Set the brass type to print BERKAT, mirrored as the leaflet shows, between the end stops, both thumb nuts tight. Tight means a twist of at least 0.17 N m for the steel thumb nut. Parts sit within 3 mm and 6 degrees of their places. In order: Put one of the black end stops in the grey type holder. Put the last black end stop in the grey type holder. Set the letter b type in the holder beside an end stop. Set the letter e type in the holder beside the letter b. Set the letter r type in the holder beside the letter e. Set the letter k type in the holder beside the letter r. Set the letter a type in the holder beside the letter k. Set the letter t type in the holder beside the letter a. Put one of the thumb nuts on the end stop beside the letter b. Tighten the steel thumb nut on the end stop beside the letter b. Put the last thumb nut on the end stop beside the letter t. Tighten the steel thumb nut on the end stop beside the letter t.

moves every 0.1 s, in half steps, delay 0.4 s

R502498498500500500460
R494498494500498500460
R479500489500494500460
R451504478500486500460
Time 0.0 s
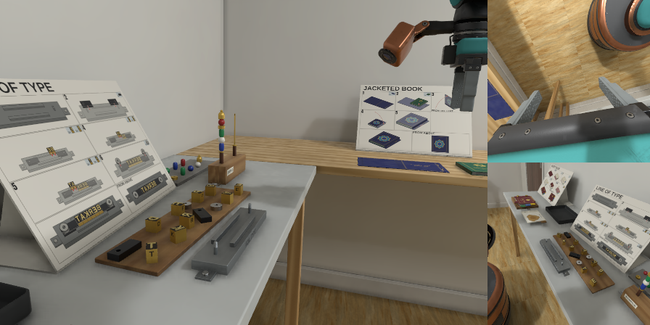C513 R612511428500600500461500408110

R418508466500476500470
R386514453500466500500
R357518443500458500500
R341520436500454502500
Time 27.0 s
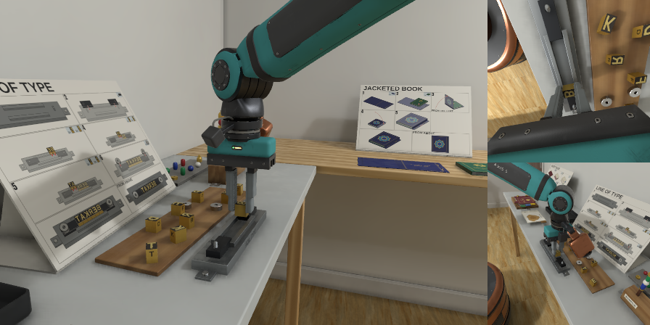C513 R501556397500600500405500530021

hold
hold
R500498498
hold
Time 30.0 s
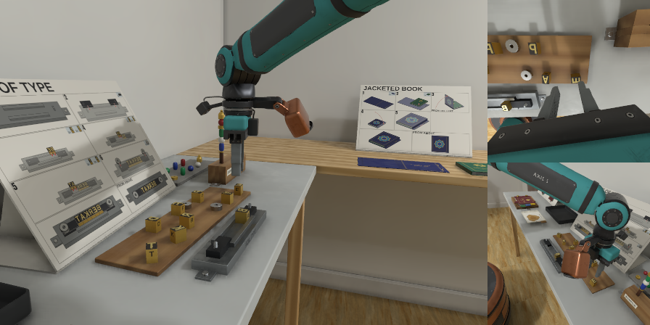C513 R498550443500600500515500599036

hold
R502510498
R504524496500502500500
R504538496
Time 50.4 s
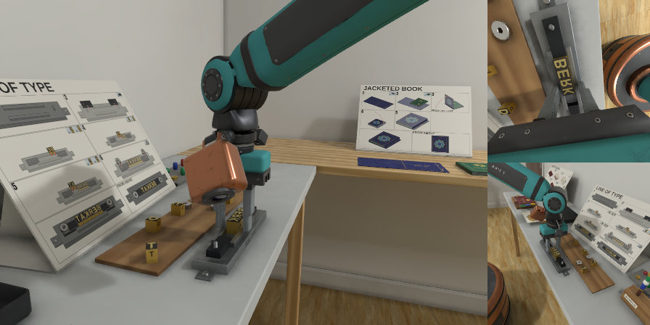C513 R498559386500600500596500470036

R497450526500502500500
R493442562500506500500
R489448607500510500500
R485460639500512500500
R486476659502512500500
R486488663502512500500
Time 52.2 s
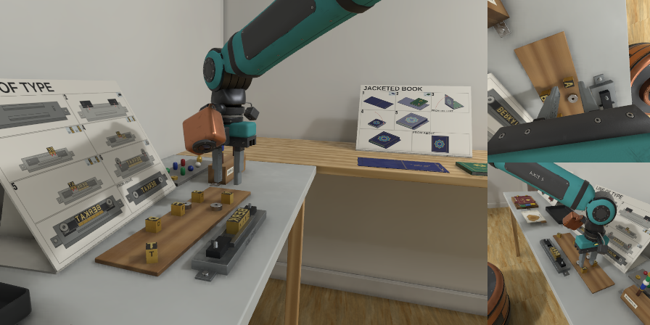C513 R493552431500600500591500459036

R500496498
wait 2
R500510496
R500526496
R500538496
R500540496
R500534498
R502524496
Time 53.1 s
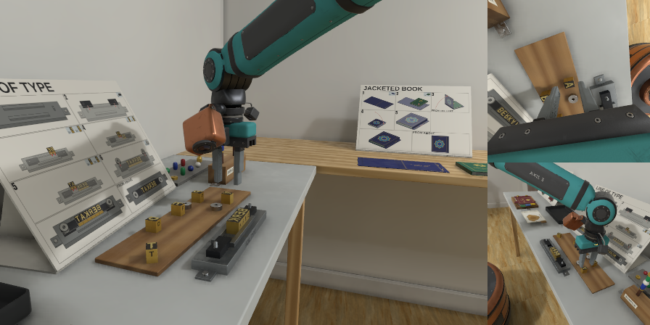C513 R493553431500600500591500459036

R502512498
hold
hold
R500498498500500500464
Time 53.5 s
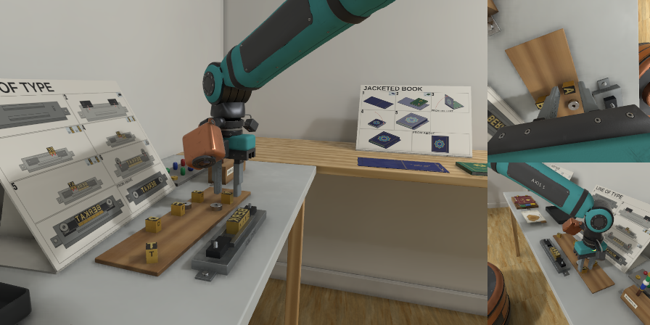C513 R493559430500600500591500459036

hold
hold
hold
hold
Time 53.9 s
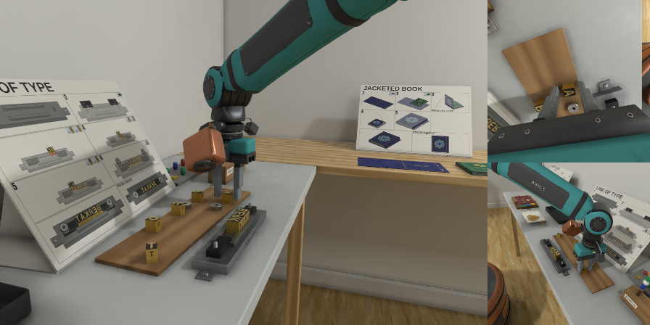C513 R493561430500600500591500459035

hold
R500484498
R502468496500502500500
R502442490500514500500
R503426480502532500500
R504430460500566500500
R505448442500598500500
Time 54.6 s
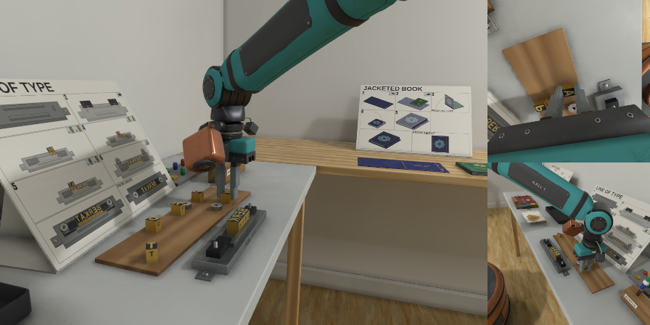C513 R493560430500600500591500459021

R505466428500622502500
R504478424500632502500
R506484422502634502500
R506488422500636500500
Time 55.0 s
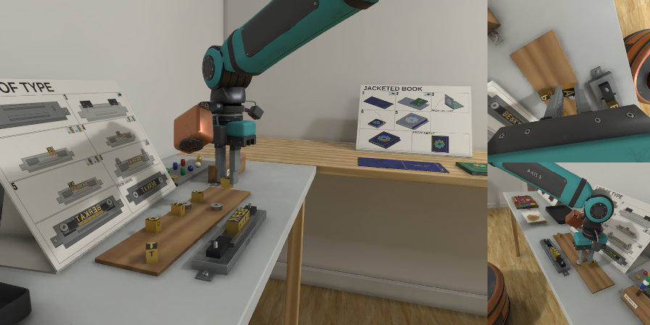C513 R493550427500600500580500441021

R506492422500636500500
R506494422500636500500
R506496422500634502500
R506498420502634502500
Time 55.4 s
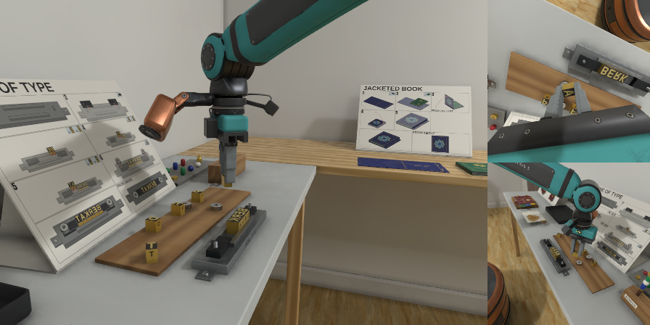C513 R494547415500600500521500402021

R506500422502634500500
R506502422500634500500
R506504424500632500500
R504508426500628500500
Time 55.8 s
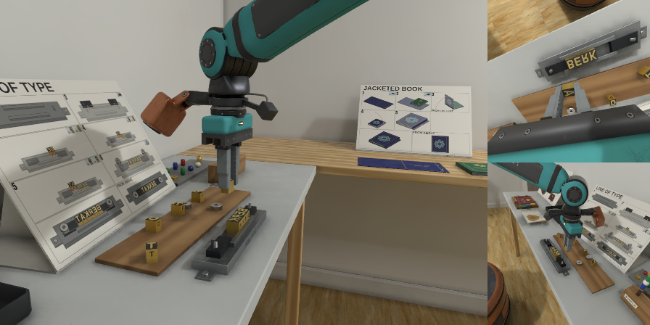C513 R495546403500600500449500414021

R505512434500614500500
R503516442500596500500
R504516458500570500500
R503516472500546500500
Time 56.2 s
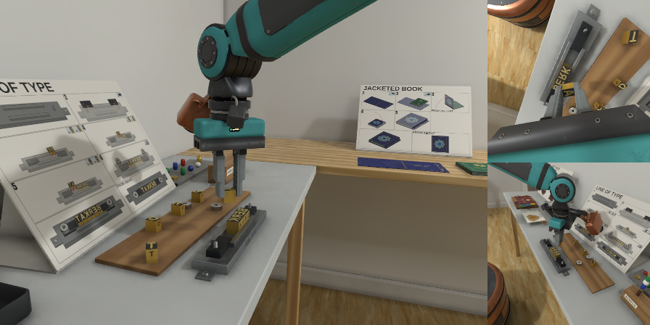C513 R495547391500600500404500471021

R501510484500526500500
hold
R502500496
hold
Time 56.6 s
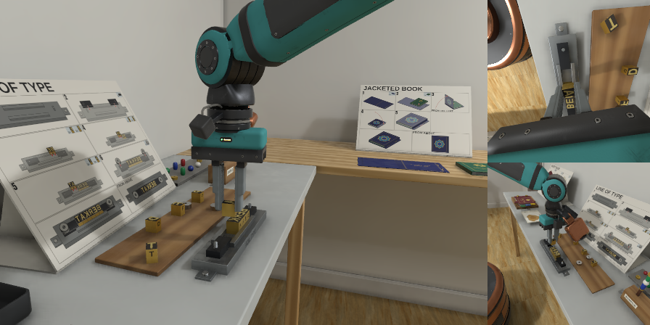C513 R496550383500600501402499522021

hold
hold
R502504500
R504510500500502500500
R504518500
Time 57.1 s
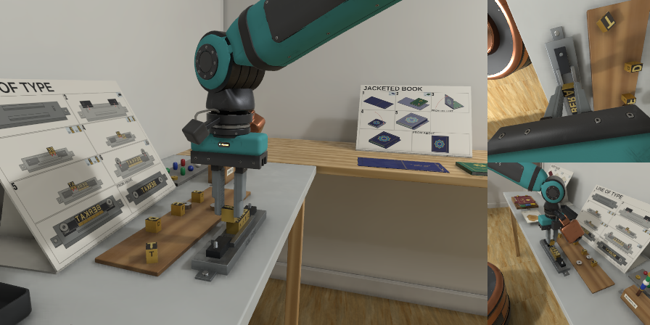C513 R496551381500600501404500529021

R502522500
R502522500
R500518500
R502516500
R502514500
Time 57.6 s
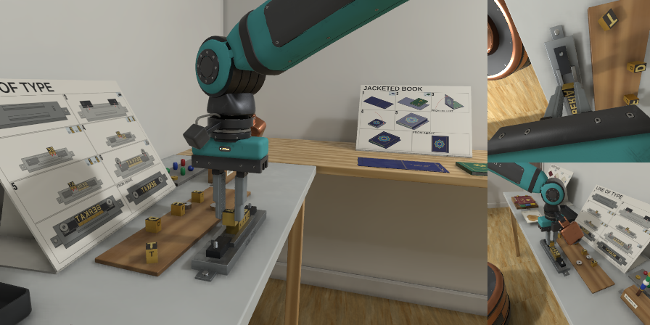C513 R496553382500600500405500530021

R502512500
R502510500
hold
hold
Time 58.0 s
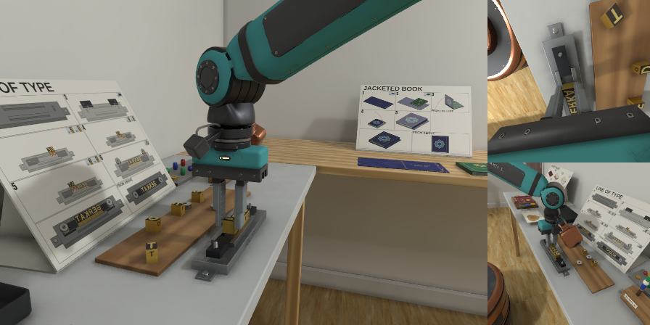C513 R496557382500600500405500530021

hold
hold
hold
R500498498500500500515
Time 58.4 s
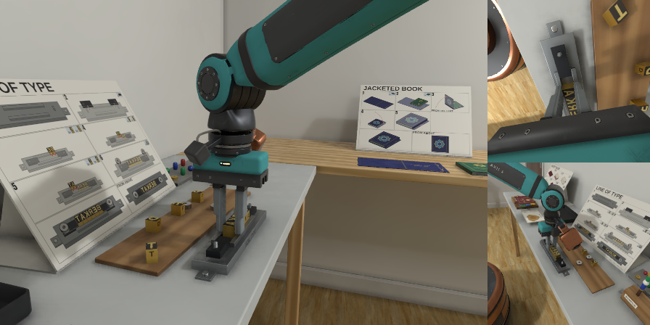C513 R496559382500600500405500530021

hold
hold
hold
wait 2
R502486498
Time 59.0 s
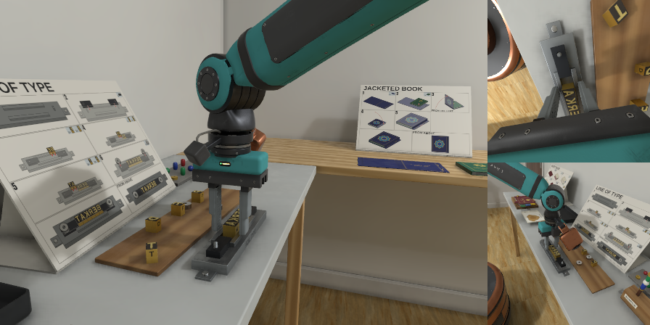C513 R496559382500600500405500530036

R500472498500494500500
R488460491500470500500
R473456481500440500500
R455462472500404500500
R444470467500380500500
R438480463500366500500
R436484461500360500500
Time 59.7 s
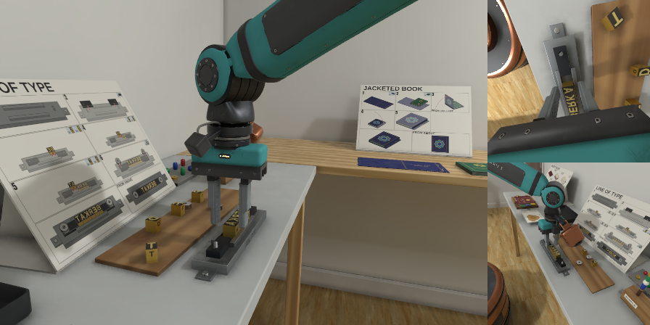C513 R495555382500600500403500523036

R434488459500358500500
R434492459498358500500
R434496461498360502500
R436498463498366502500
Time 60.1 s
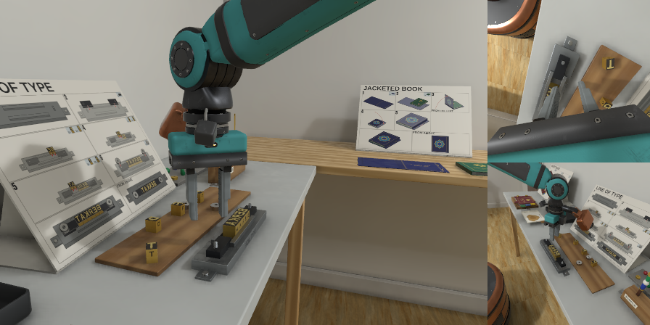C513 R487551377500600501408501460036

R444504467498380502500
R453508470500398500500
R465512478500426500500
R477512485500450500500
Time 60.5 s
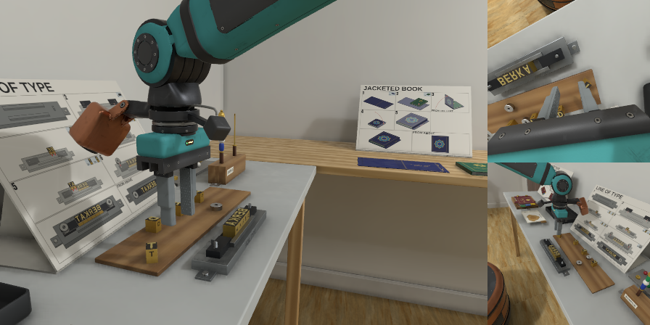C513 R476550371500600501463501407036

R488510491498474500500
R496504496498488500500
hold
hold
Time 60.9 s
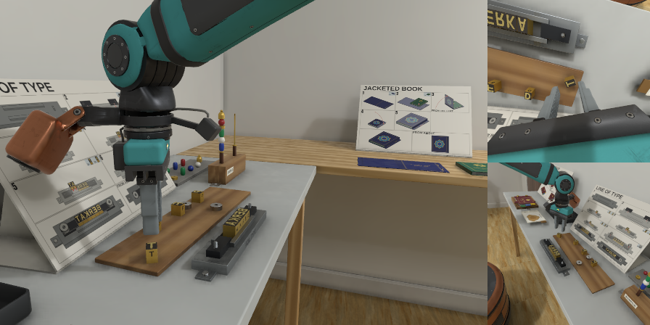C513 R469551366500600501517501401036

hold
R502512498
R502526498
R502538500
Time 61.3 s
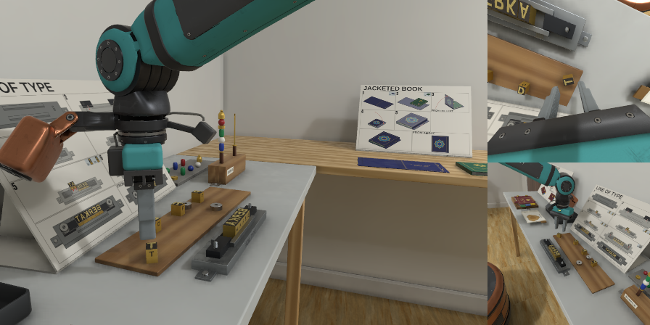C513 R467552366500600500525500403036

R502540500
R502532500
R502524498
hold
hold
